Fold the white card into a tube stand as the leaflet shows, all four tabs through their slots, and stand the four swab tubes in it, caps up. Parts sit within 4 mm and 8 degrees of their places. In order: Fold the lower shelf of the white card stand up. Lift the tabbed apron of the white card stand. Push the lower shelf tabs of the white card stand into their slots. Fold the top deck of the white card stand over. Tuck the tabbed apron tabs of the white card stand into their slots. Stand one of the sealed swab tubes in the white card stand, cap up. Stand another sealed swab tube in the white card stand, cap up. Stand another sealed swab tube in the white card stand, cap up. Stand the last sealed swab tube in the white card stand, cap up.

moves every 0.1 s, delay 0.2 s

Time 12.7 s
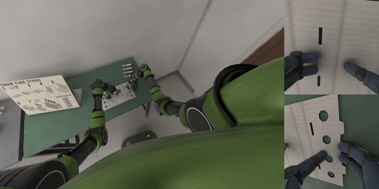C564 R477702368466593484584537540018t500484645i512519649m488519649e538647304 L438708350495600498590505544038t500527629i512472630m488472630e442650259

R492485495504499491500i500490496m500489496
R490483494505500490500i500489496m500488496 Lt500513505
R488481493505500489500i500488496m500488496
R485482492505500488500i500487495m500487495 Lt500514506
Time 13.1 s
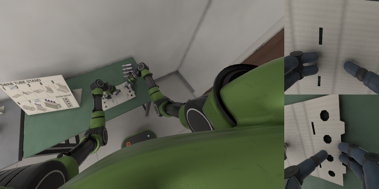C564 R476699368473596487586530542018t500484645i512520649m488520649e537648303 L438708350495600498590505544038t500528629i512472630m488472630e442650259

R483483491506500488500i500487495m500486495
R481488490505500489500i500486494m500485494
R479492489504500491500i500485494m500484494 Lt500515506
R479495489503500493500i500484494m500483494
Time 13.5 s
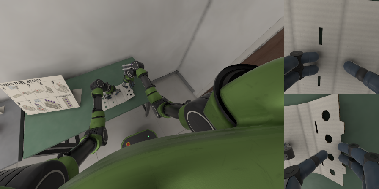C564 R473693367489599495589512543018t500484645i512519648m488520648e534648301 L438708350495600498590505544038t500528629i512472630m488472630e442650259

R482497490502500496500i500482493m500482493
R491500495499500502500m500481493 Lt500516506
R502505500496500508500i500484494
R513510505492500515500i500489496 Lt500516506
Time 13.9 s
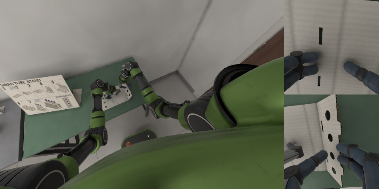C563 R469690365498600499590502544015t500484645i512517646m488517647e530647301 L438708350495600498590505544038t500527629i512472630m488472630e441650259

R520512509490500519500i500494499m500493499
R523512510489500522500i500499502m500498502
R523512510489500522500i500503503m500502503
R519513508489500522500i500505503m500504503
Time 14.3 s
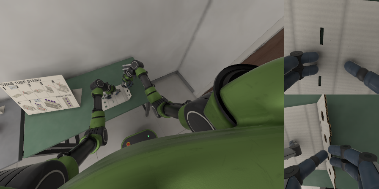C563 R473691367483598492588519543001t500484645i512503641m488503641e534647302 L438708350496600499590505544039t500529629i512472630m488472630e442650259

R516514507489500522500i500507503m500505503
R509514505491500518500i500509503m500508503
R501514501494500514500m500508502
R490515495
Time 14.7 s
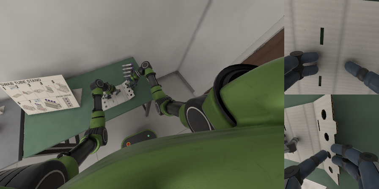C563 R478695369462591481581542540005t500484645i512507644m488507645e540647304 L439708350496600499590504544040t500529629i512472630m488472630e442650259

R480515490
R474514488500500500500
R473513487501500498500i500501500
R477509489502500497500
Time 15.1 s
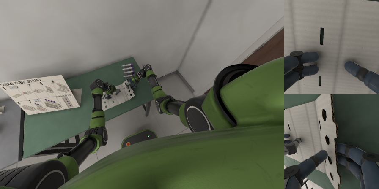C564 R476699368451584476575554537012t500484645i512514646m488514647e540646306 L438708350496600499590504544040t500529629i512472630m488472630e442650259

R482505491502501496500
R486498493502501495500
R489491494502500495500
R490487495
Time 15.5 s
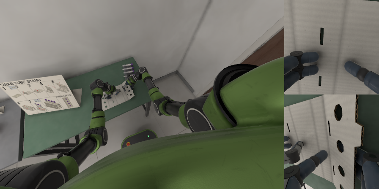C563 R467703364455586478578551538014t500484645i512516647m488516647e537647305 L438708350496600499590504544040t500529629i512472630m488472630e442650259

R491486496501500499500m500497499
R491486496499500502500i500496499
R491486496498500505500i500494499m500494498
R491487496496500508500i500492498m500492498
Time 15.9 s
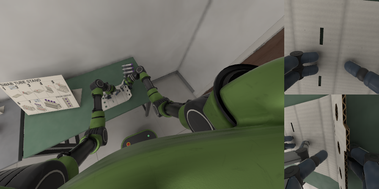C564 R465700362458588479579547539017t500484645i512519648m488519648e536647302 L438708350496600499590504543039t500529629i512472630m488472630e442650259

R491489496495500510500m500491497
R493492497496500508500i500490497m500490497
R496494499i500490497m500490497
R506492503500500501500i500490497m500490497
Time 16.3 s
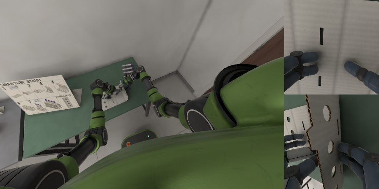C564 R462696361451584476575555536017t500484645i512519648m488519648e536648302 L438708350496600499590505544039t500529629i512472630m488472630e442650259

R516489508501500498500i500491497m500491497
R528488514 Lt500516506
R535489517501500498500
R536487518i500498499
